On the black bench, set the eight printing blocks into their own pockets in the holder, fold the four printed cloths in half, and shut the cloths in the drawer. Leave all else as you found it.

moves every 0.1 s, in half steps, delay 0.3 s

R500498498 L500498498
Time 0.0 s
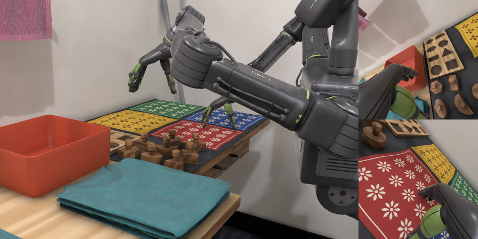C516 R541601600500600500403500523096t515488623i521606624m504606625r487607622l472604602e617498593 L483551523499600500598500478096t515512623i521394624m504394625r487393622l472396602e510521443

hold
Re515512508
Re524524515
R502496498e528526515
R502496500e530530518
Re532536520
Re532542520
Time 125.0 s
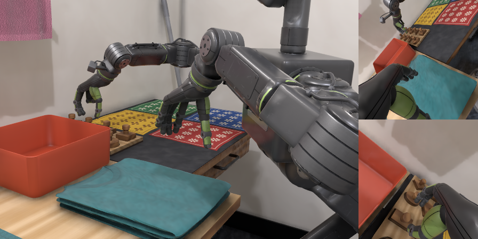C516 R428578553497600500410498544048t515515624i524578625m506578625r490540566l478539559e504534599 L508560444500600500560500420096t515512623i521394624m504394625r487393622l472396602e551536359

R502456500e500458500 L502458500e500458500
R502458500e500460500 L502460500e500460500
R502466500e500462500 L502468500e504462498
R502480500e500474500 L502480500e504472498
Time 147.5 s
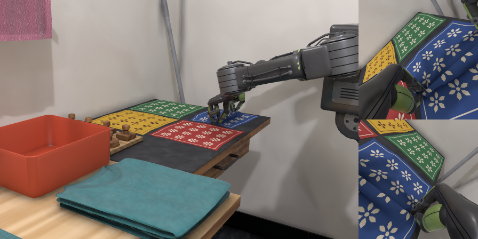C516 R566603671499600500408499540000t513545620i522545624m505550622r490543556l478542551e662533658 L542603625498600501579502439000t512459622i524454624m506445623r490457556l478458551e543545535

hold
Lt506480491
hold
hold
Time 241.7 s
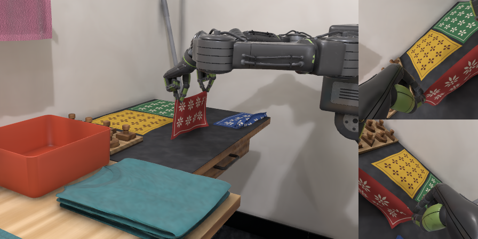C516 R528569618499600500408499540000t514538624i517551624m507545563r490543556l478542551e620527644 L501569573499600500580501439000t516464624i517449624m507455563r490457556l478458551e524521481

R526524485 L528522483502500502500
R528526483502500502500 L528526483
R528528483 L528526485502500502500
R528528483502500502500 L528528485
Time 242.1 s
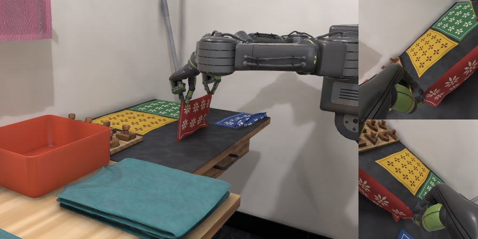C516 R533571615498600501408497540000t514538624i517551624m507545563r490543556l478542551e622527646 L506571570498600501580503439000t516464624i517449624m507455563r490457556l478458551e525521478

R528528485502500504500 L528528483502500502500
R528528485 L528526483502500504500
R528526483502500502500 L528526483
R528528483 L528528485502500502500
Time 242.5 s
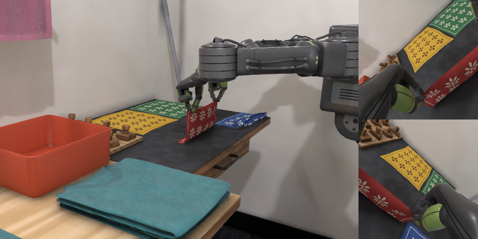C516 R538578612495600503408495540000t514538624i517551624m507545563r490543556l478542551e625531647 L512578567496600502579504439000t516464624i517449624m507455563r490457556l478458551e525525474

R528528485502500502500 L528528485502500502500
R528528485502500502500 L528526485502500502500e503512490
R528526483502500502500 L528526483502500502500e503508490
R528528483502500502500 L528528483502500504500
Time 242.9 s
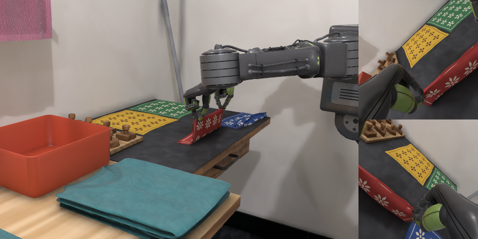C516 R544584608494600504408493540000t514538624i517551624m507545563r490543556l478542551e628536648 L517584563494600504579507440000t516464624i517449624m507455563r490457556l478458551e526528471

R528528485502500502500 L526528485
R528528485502500502500e510514501 L528528485502500502500
R528526483502500504500e508514499 L528526483502500502500
R528528483 L526526483502500504500
